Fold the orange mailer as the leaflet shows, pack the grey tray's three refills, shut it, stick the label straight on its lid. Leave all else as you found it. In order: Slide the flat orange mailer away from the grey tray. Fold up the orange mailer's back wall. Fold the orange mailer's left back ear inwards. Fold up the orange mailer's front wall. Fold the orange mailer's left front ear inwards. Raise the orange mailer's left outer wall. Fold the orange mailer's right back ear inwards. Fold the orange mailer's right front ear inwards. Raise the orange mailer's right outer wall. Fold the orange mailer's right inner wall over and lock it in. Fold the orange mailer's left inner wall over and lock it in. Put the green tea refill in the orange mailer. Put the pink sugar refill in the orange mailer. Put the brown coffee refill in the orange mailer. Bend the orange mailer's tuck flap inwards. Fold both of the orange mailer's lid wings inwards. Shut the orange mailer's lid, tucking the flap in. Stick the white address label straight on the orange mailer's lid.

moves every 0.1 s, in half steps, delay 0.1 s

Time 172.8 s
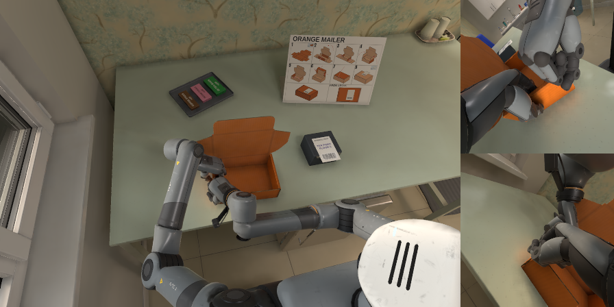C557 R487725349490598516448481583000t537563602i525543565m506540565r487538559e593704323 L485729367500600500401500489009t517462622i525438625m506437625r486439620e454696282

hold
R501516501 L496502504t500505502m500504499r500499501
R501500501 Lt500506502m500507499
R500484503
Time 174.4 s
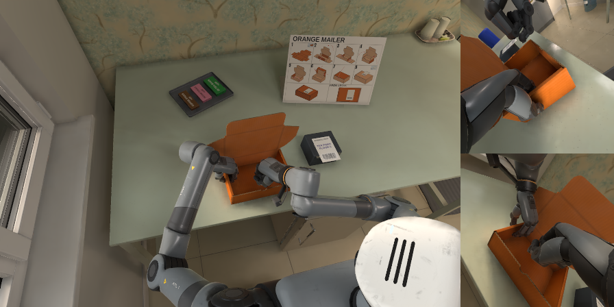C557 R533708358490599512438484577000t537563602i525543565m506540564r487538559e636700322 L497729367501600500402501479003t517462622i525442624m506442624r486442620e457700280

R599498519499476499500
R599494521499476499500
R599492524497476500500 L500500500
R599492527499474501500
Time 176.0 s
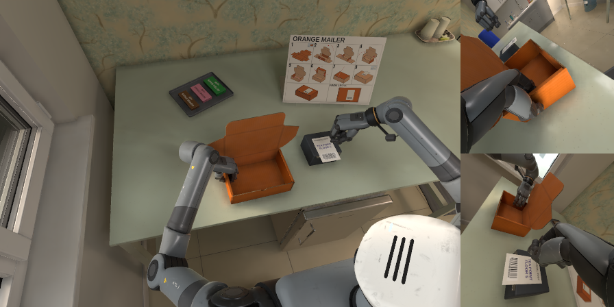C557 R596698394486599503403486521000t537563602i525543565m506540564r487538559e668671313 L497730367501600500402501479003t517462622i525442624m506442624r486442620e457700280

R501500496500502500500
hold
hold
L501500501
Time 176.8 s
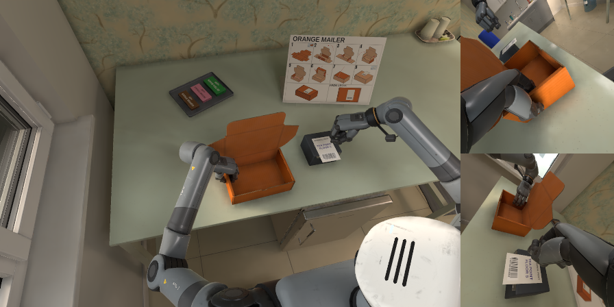C557 R596698394486599503403486522000t537563602i525543565m506540564r487538559e668672313 L498729366501600500402501479003t517462622i525441624m506442624r486442620e457700280

hold
Rt500500501i500497503m500500501
Rt499489510i499495524m500498512r500498505 L500500500
Rt493463522i500513551m500511541r501499527
Rt489442520i503550557m500542556r499521554
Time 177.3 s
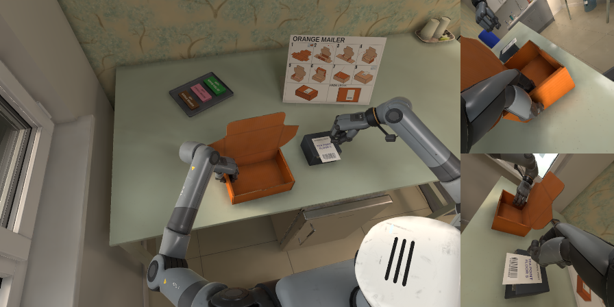C557 R596698394486599503403486522000t538555610i524538576m506538571r487536562e668672313 L498729366501600500402501479003t517462622i525441624m506442624r486442620e457700280

Rt486445509i505568539m500565545r496556555
Rt486459499i505553508m500556521r494569534
Rt489478495m500531503r496545510
Ri501507498m500512499r498519499
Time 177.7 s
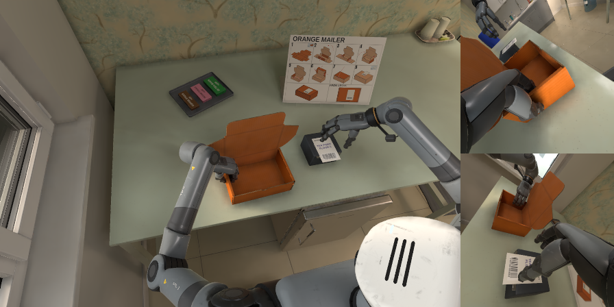C557 R596698394486599503403486522092t522493624i529602625m506600626r483593623e668672313 L498729366501600500402501479003t517462622i525441624m506442624r486442620e457700280

Rr499509498
hold
B503500503
B510500509
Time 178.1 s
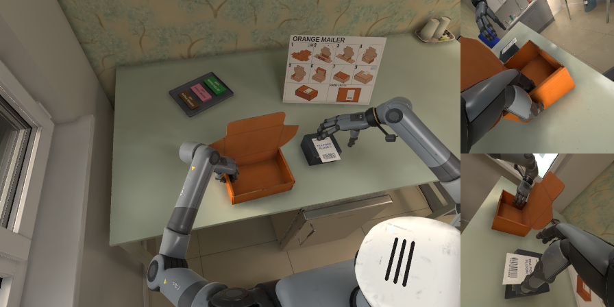C557 R596698394486599503403486522096t518488622i529606624m506607625r482606621e668672314 L498729366501600500402501479003t517462622i525441624m506442624r486442620e457700280

B521500519
B531501530
L494506509499498501500 B541502539
R492504509 L493506507 B549502545
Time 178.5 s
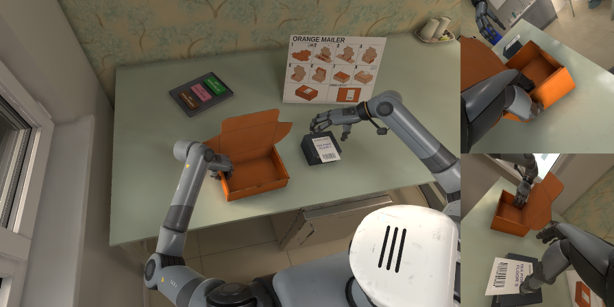C557 R584698405486599503402485516096t517488622i529606624m506607625r482607621e659672334 L488729371500600500404500473003t517462622i525442624m506442624r486442620e451700283

L493502502 B556502548
B560503552
B563503557
R497500500 B564504559
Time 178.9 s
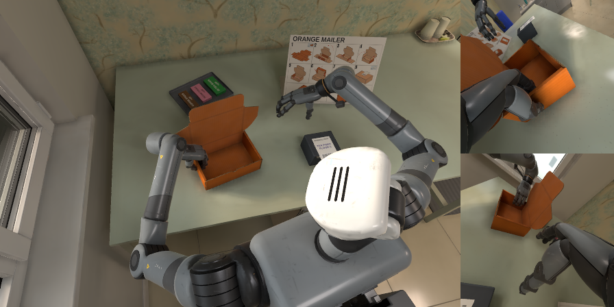C557 R552698430486599500401486501096t517488622i529606624m506607625r482607621e636672372 L462729382500600500409500458003t517462622i525442624m506442624r486442620e439700290

B564504557
B563504556
B558503550
Lt506473487r500503499 B552502545
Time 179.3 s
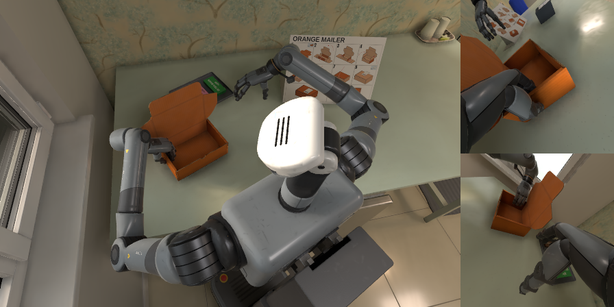C557 R510699452486599497402486483096t517488622i529606624m506607625r482607621e605672409 L430730389500600500418500443003t517462622i525442624m506442624r486442620e425700294

B546502539
B538502533
B528501525
R503498497 L503498497 B517501514
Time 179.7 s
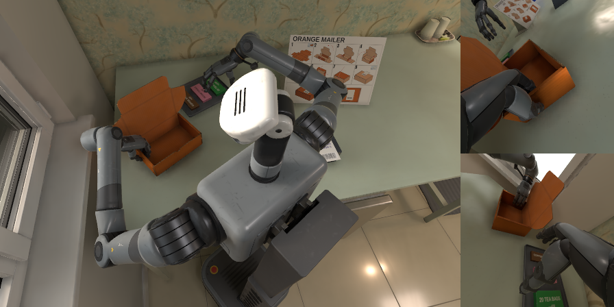C557 R481699463487599496405486472096t517488622i529606624m506607625r482607621e583672429 L409730391500600500425500434003t518462622i525442624m506442624r486442620e415700296

R508496497 L507496498
hold
hold
hold
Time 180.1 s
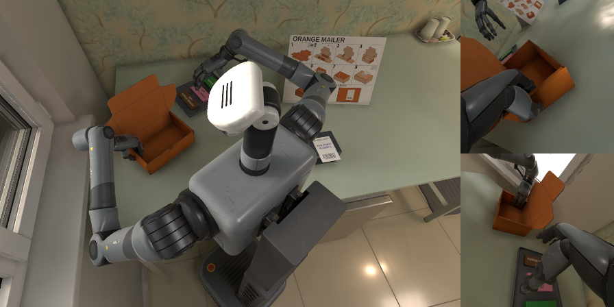C557 R479698464487599496405486471096t517488622i529606624m506607625r482607621e581672430 L407729392500600500426500433003t518462622i525441624m506442624r486443620e414700297

hold
hold
hold
hold
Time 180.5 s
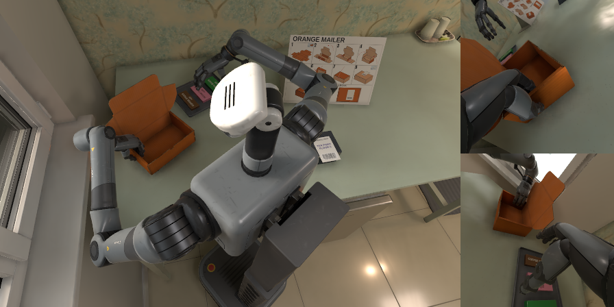C557 R478698464487599496405486471096t517488622i529606624m506607625r482607621e581672430 L406730392500600500426500433003t518462622i525441624m506442624r486443619e415700296

hold
R501500499
hold
hold
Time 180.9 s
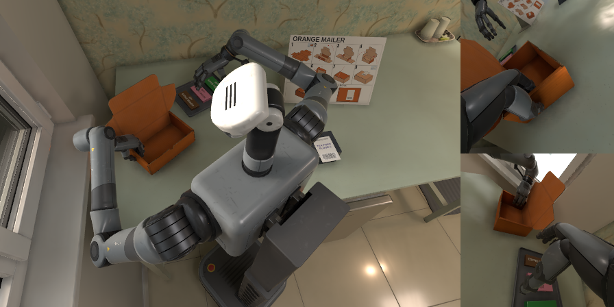C557 R478698464486599496405486471096t517488622i529606624m506607625r482607621e581672430 L407729391500600500426500433003t518462622i525441624m506442624r487443619e415700296

hold
hold
Lt504473487i498519492r500502499
hold
